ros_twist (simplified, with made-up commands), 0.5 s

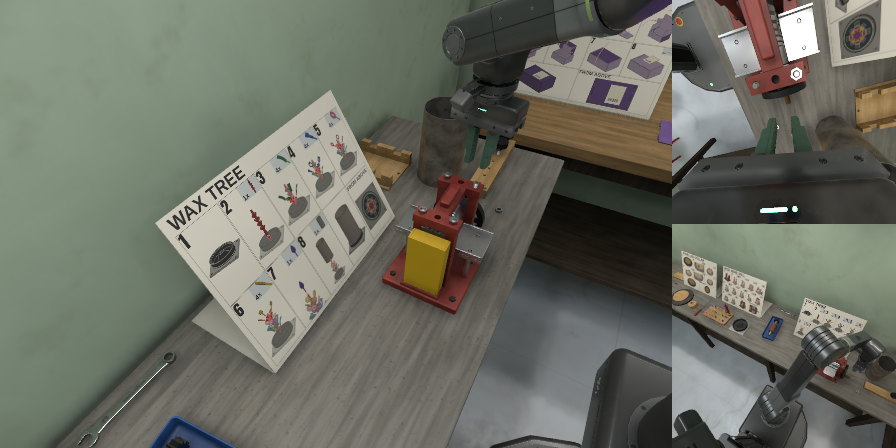R 463 -296 181, 0 0 -100, 98 -18 0, 20. Camera 327 355 626, 42 -59 -69, -84 -54 -5

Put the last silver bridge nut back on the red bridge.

twist: {linear: {x: -0.056, y: -0.107, z: -0.099}, angular: {x: 0.00, y: -0.01, z: 2.01}}
gripper: {position: 0.020}
